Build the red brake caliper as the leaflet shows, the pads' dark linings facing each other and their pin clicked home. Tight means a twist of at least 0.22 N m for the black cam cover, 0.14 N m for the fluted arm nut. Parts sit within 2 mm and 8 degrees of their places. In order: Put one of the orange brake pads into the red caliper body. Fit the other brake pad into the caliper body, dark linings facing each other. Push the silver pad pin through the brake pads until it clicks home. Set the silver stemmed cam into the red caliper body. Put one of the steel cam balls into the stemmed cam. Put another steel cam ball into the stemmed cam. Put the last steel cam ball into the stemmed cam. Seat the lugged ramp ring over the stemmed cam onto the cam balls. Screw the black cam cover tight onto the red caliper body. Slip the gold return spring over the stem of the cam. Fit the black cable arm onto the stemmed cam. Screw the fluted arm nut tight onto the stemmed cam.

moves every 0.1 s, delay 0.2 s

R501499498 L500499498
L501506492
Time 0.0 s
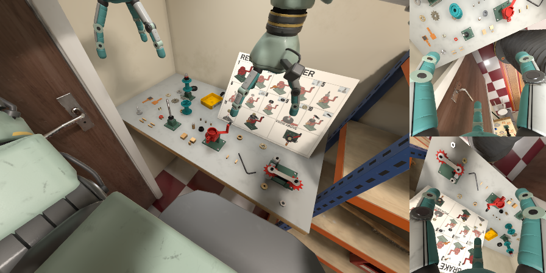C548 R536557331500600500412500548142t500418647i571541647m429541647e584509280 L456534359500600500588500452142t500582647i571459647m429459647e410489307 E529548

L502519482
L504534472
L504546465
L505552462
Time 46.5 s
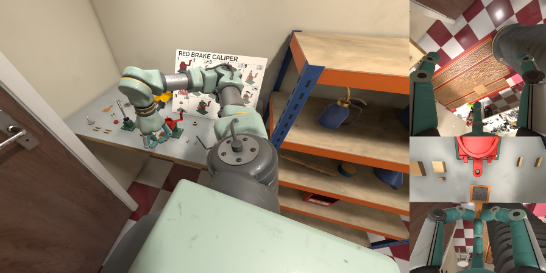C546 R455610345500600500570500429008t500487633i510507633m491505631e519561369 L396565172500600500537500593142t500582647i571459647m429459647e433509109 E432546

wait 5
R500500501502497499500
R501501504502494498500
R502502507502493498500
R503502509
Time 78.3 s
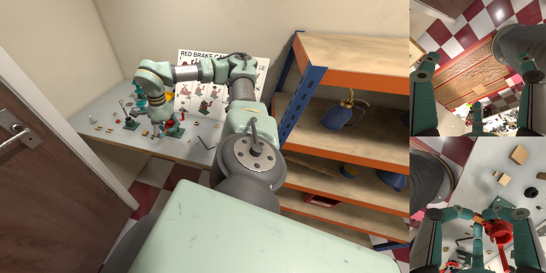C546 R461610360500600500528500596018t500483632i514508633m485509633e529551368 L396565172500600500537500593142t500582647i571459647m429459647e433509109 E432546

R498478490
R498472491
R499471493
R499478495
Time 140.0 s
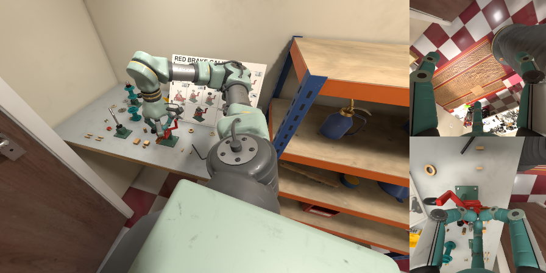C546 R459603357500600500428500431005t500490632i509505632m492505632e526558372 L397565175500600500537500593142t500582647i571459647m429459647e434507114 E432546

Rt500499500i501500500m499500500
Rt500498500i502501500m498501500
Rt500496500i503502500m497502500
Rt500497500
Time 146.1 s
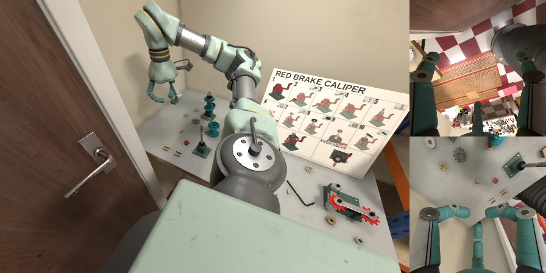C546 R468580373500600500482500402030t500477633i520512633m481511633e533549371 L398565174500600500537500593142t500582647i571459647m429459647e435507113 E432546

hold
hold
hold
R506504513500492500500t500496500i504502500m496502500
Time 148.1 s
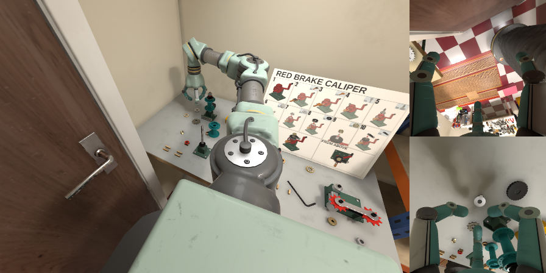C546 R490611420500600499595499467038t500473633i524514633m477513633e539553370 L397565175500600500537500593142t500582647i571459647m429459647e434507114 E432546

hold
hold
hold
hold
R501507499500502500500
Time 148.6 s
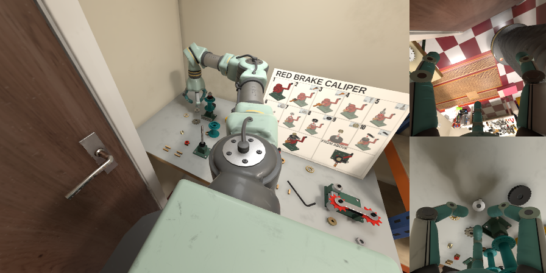C546 R490614421500600500595500469038t500473633i524514633m477513633e539554370 L397565175500600500537500593142t500582647i571459647m429459647e434507114 E432546

R502517498500503500500
R503525498500504500500
R503527498500504500500
R502524498
R501519499
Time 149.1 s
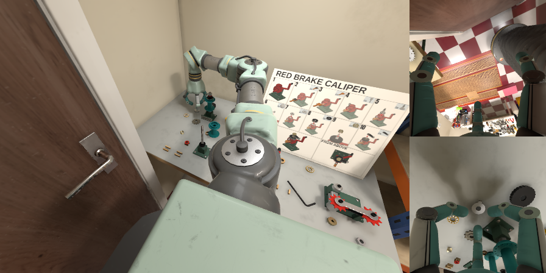C546 R491620420500600500594499466038t500473633i524514633m477513633e539555370 L397565175500600500537500593142t500582647i571459647m429459647e434507114 E432546

R501511499
R500505499
hold
hold
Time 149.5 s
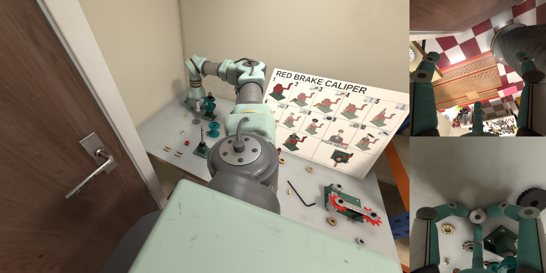C546 R491626420501600500593499464038t500473633i524514633m477513633e539556370 L397565175500600500537500593142t500582647i571459647m429459647e434507114 E432546

L501499499
hold
Rt500507500i496498500m504498500
hold
Ri496498500m504498500
Rt500503500i496498500m504498500
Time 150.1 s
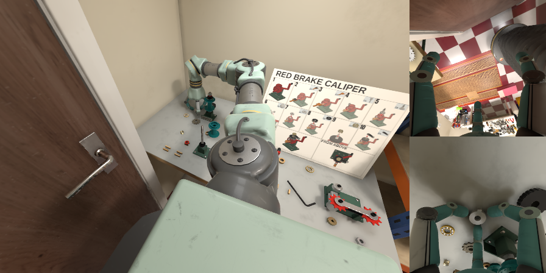C546 R491626421500600500593500464033t500477633i522513632m478513632e539556370 L397565175500600500537500593142t500582647i571459647m429459647e433507114 E432546

Ri496498500m504497500
Rt500498500i500499500m500499500
Rt500501498i496498497m504497497
Rt500505496i492495494m508495494
Rt500508495i489494493m511494493
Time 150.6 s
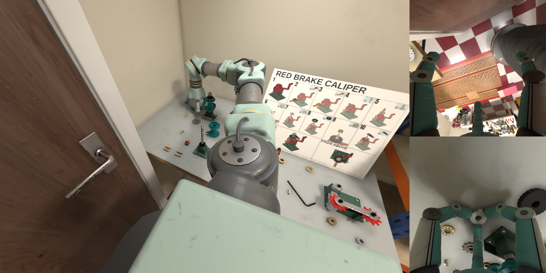C546 R491626421500600500593500464027t500479633i519511633m481511633e539556370 L397565175500600500537500593142t500582647i571459647m429459647e434507114 E432546

Rt500507497i490495495
Rt500506497m510495495
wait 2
R501492499
R500485498
R498475494
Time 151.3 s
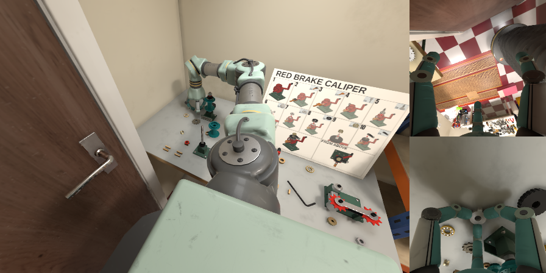C546 R491626420501600500593499464025t500480631i518510631m482510631e539556370 L397565175500600500537500593142t500582647i571459647m429459647e434507114 E432546

R494467487500499501500
R488461476500498500500
R482456466500496500500
R477454458500495500500
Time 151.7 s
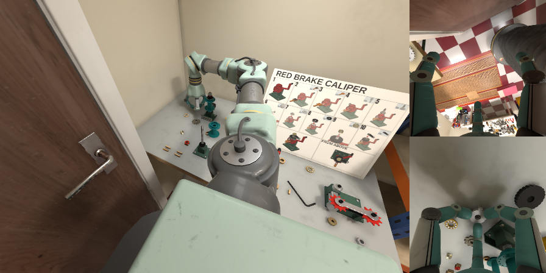C546 R490619418500600500594500465024t500480632i518510632m483510632e541554369 L397565175500600500537500593142t500582647i571459647m429459647e434507114 E432546

R474454455500494500500
R474454453500494500500i491494494
R473455453500494500500
R473455452500494500500
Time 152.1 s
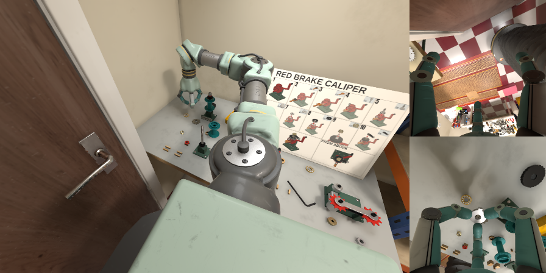C546 R483605406500600500595500470024t500480632i518510632m483510632e542552369 L397565175500600500537500593142t500582647i571459647m429459647e434507114 E432546

R473455452500493500500
R473456452500493500500
R474457453499494500500e474490505 Le499500500
R476463457499495500500
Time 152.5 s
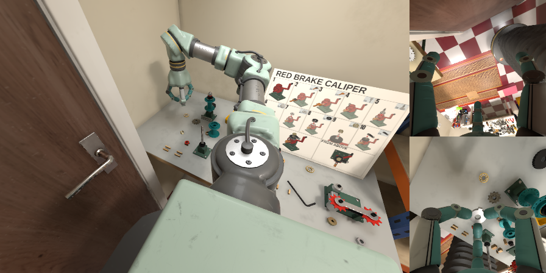C546 R475593394500600501597500475024t500480632i518510632m483510632e539551370 L397565175500600500537500593142t500582647i571459647m429459647e434507114 E432546

R480470463
R487481475500498500500
hold
R498496494
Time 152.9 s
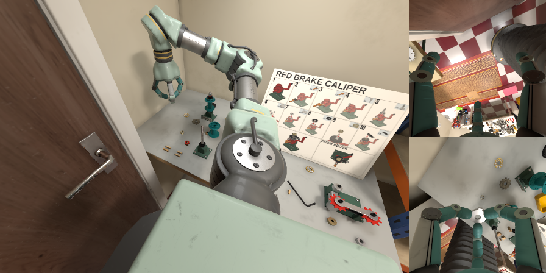C546 R466581379500600500598500481024t500480632i518510632m483510632e531548372 L397565175500600500537500593142t500582647i571459647m429459647e434507114 E432546

hold
hold
hold
B498500496
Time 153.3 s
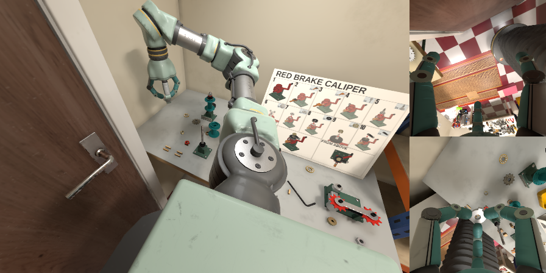C546 R465580377500600500598500482024t500480632i518510632m483510632e530548372 L397565175500600500537500593142t500582647i571459647m429459647e434507114 E432546

B491500483
B482501464
Ri491493493m509494494 B474502447
B468503436
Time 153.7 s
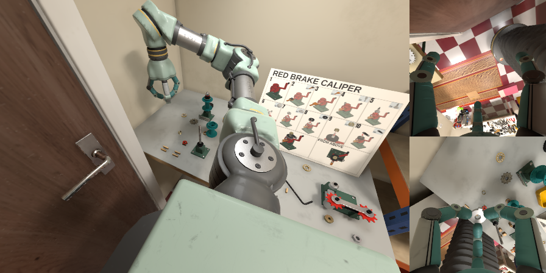C546 R466580377501600500598499482024t500480632i518510632m483510632e532548371 L398566175500600500537500593142t500582647i571459647m429459647e436507113 E432546

B465503431
B466503433
B471502441
B478502456
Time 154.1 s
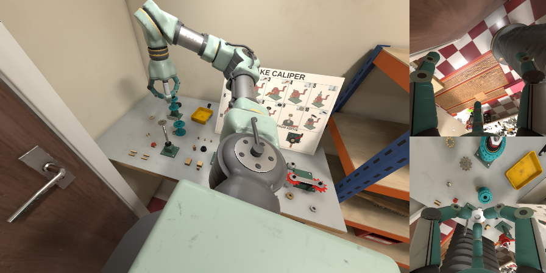C546 R466579377500600500598500482024t500479632i518509631m483509632e525548373 L398565175499600500537500593142t500582647i571459647m429459647e435507112 E432546

B488501474
hold
hold
hold
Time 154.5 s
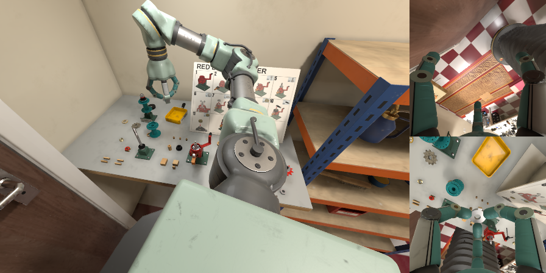C546 R464579377499600500598501482024t500479632i518509631m483509632e527548372 L397565175499600500537500593142t500582647i571459647m429459647e432507115 E432546

hold
R505497498500500500500
hold
R502498499
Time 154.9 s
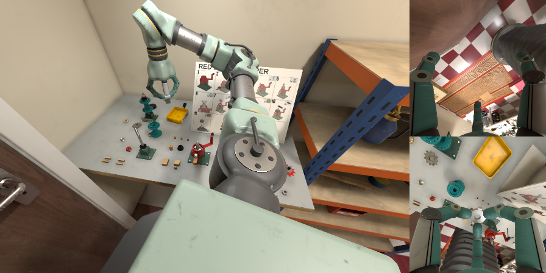C546 R465580377500600500598500482024t500479632i518509631m483509632e530548372 L398565175500600500537500593142t500582647i571459647m429459647e434507114 E432546

hold
hold
R490495490500495500500
R481492480500490500500e481490501
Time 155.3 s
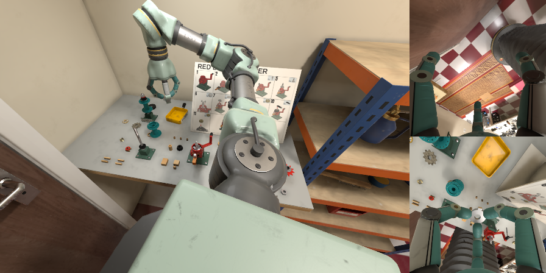C546 R465580377500600500598500482024t500479632i518509631m483509632e530548372 L397565175500600500537500593142t500582647i571459647m429459647e434507114 E432546

R474495473500486500500t500507496i492493494m508494494e474490502
R473501473500486500500e475491501
R481504480500490500500e483496501
Re489501501
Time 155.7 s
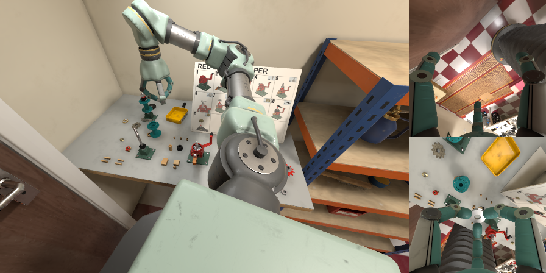C546 R459578371500600500600500494024t500479632i518508631m483509631e524545372 L397565175500600500537500593142t500582647i571459647m429459647e434507114 E432546

hold
hold
hold
hold
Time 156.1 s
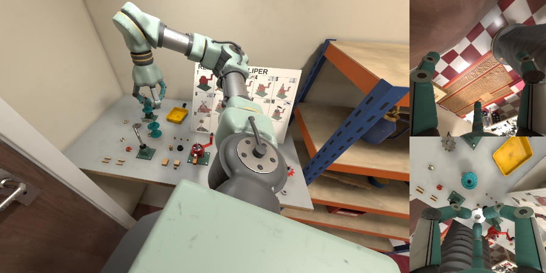C546 R456580368500600500600500499024t500479632i519508631m483509631e522546372 L398566175500600500537500593142t500582647i571459647m429459647e434507114 E432546

hold
B498500496
B491501483
Ri491496494 B482502464
B473503447
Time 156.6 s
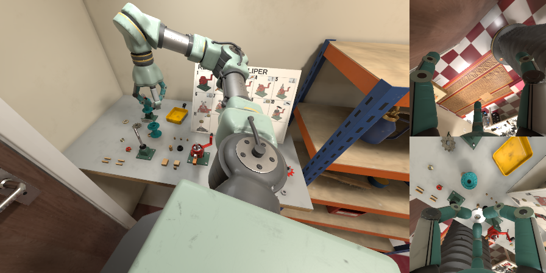C546 R456580368501600500600499498024t500479632i519508631m483509631e524546372 L398566175500600500537500593142t500582647i571459647m429459647e434507114 E432546

B468504436
B465505432
B466505433
B471504442
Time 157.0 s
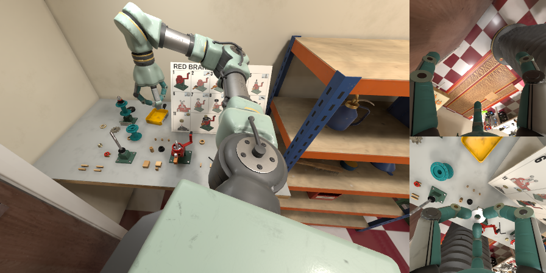C546 R457580368500600500600500498024t500479632i518508631m482509632e528546371 L398566174499600500537500593142t500582647i571459647m429459647e433508114 E432546

B478503455
B487503474
hold
Rt500508495i491496495m508493494
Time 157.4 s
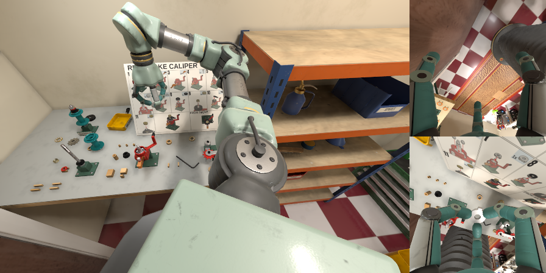C546 R456581366500600499600500499024t500479632i518508631m482509632e523546368 L398565173500600499537501593142t500582647i571459647m429459647e434509109 E432546

hold
hold
hold
hold
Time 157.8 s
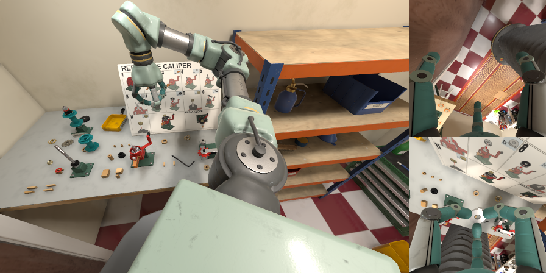C546 R457580366500600500600500499024t500479632i518508631m482509632e523546371 L398566173500600500537500593142t500582647i571459647m429459647e436509110 E432546

R501498497
hold
hold
hold
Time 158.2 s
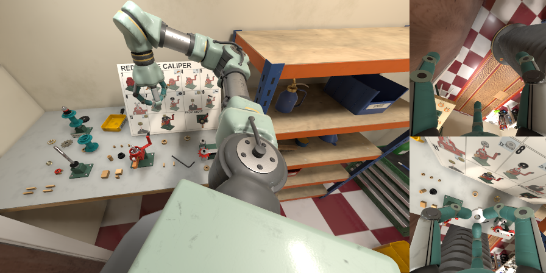C546 R457580366500600500600500498024t500479632i518508631m482509632e523546370 L399565173499600500537500593142t500582647i571459647m429459647e436509110 E432546

hold
hold
R496499486500514500500 L501500498
R490499474500529500500
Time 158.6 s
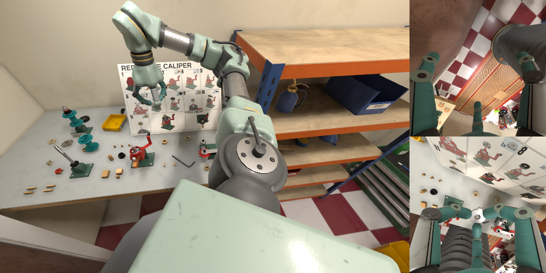C546 R457580366500600500600500498024t500479632i518508631m482509632e523546370 L399566173500600500537500593142t500582647i571459647m429459647e436509110 E432546

R484501464500544500500e476504501
R483504461500552500500e472505500
R483506461500556500500e474505500
R484507462500558500500
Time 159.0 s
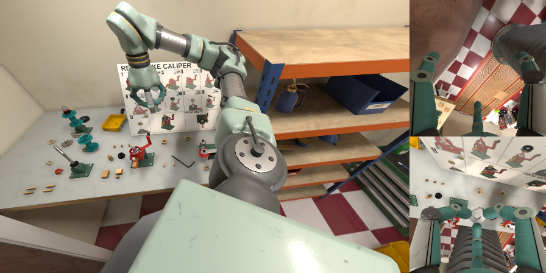C546 R454581359500600500595500469024t500479632i518508631m482509632e517547370 L398566173500600500537500593142t500582647i571459647m429459647e436509110 E432546

R485508463500559500500e471507498
R485508464500560500500e471510498
R485509463500560500500e470510497
R484510462500559501500e468513496
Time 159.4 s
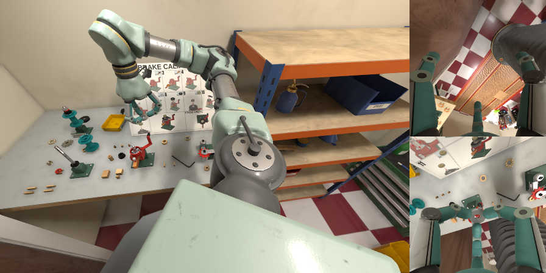C546 R448583348500600500560500420024t500480632i518508631m482508632e509548370 L398566173500600500537500593142t500582647i571459647m429459647e436509110 E432546

R484514462500555501500e468514495
R485519464500548500500e471516495
R490523474499534500500e481517496
R494525485m510496494
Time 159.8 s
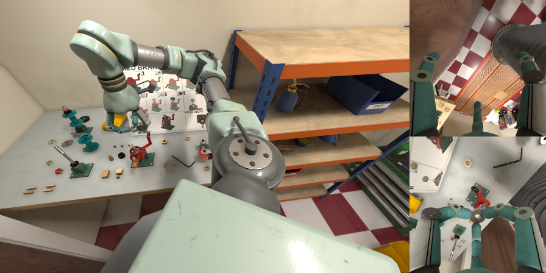C546 R443587337500600500502500400024t500480632i518508632m481507632e499552368 L398566173500600500537500593142t500582647i571459647m429459647e436509110 E432546

R499519493
hold
R501503498
hold
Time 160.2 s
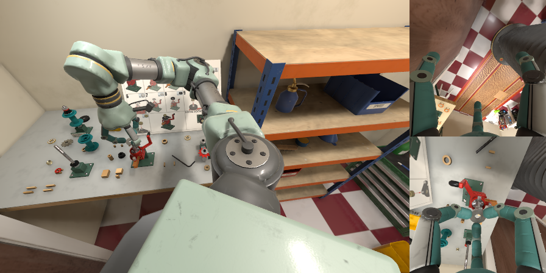C546 R441594332500600500479500402024t500480632i518509632m482508632e497555368 L399565173500600500537500593142t500582647i571459647m429459647e436509110 E432546

L501500497
hold
hold
hold
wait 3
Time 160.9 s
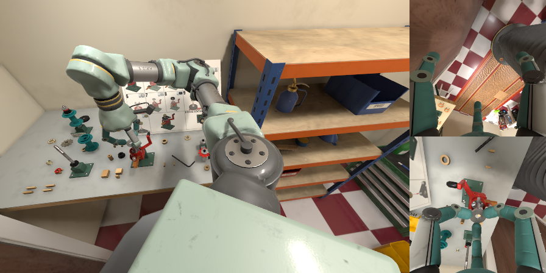C546 R441594332500600499479499402024t500480632i518509632m482508632e497556368 L399565173500600500537500593142t500582647i571459647m429459647e436509110 E432546

R501499498501500500500
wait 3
R500501498498500499500
R499504499497501497500m510497494
R499507499
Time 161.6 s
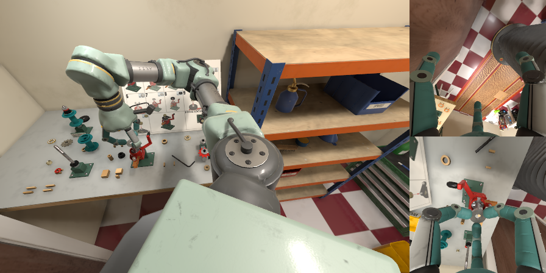C546 R441594332500600500479500402024t500480632i518509632m482508632e497555368 L399565173500600500537500593142t500582647i571459647m429459647e436509110 E432546

R499508499
R500509498
R501510498
R501510498
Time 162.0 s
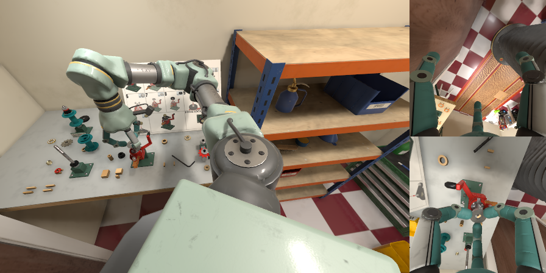C546 R441597332503600497478498402024t500480631i519509632m482509632e497557368 L399565173500600500537500593142t500582647i571459647m429459647e436509110 E432546

R501509498
R501506498
R501503498
hold
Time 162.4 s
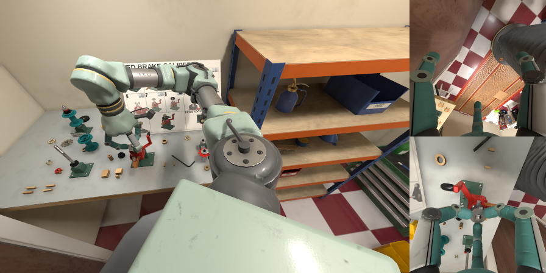C546 R441600332503600497478498402024t500480631i519509632m483510632e497559368 L399565173500600500537500593142t500582647i571459647m429459647e436509110 E432546

hold
Rt500506496i490496494m509495494
hold
R501501498
R501504498
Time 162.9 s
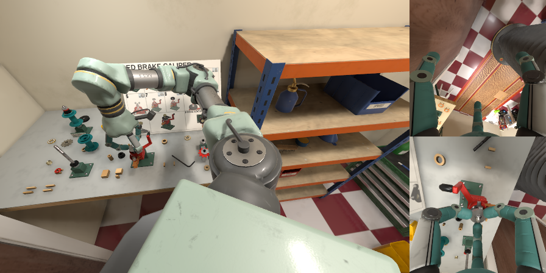C546 R441600332502600498478498402024t500480631i518509632m482510632e497559368 L399565173500600500537500593142t500582647i571459647m429459647e436509110 E432546

R501507499
R500508499
R500507499
R500506498
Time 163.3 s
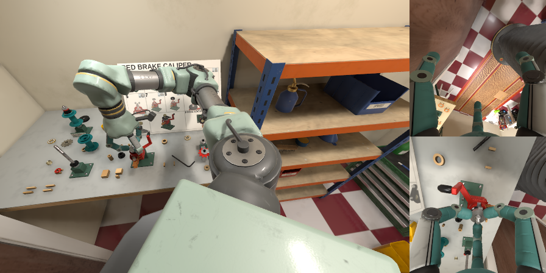C546 R441602332502600497478498402024t500480631i518509632m482510632e498560368 L399565173500600500537500593142t500582647i571459647m429459647e436509110 E432546

R501504498
hold
hold
hold
